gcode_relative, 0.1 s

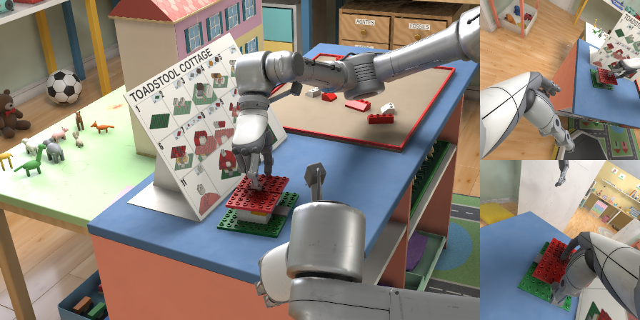R 636 -141 59, -13 9 -99, 43 90 3, 35, tips 14 15 126, 17 85 127, 7 48 68, -11 46 61. L 604 299 175, -53 -63 -57, -83 25 50, 104, tips 9 10 133, 25 -112 135, 6 -113 135, -11 -113 131. Base. Camera 719 974 716, -3 -88 -48, -100 7 -7

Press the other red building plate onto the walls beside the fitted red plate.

T1 G91 G1 X-0.1 Y0.2 Z1.7 A0.0 B0.0 C0.0 S36.6
T1 M100 (thumb) -0.6 -1.0 1.9
T1 M100 (index) 0.0 1.8 2.0
T2 G91 G1 X-0.4 Y-0.1 Z0.3
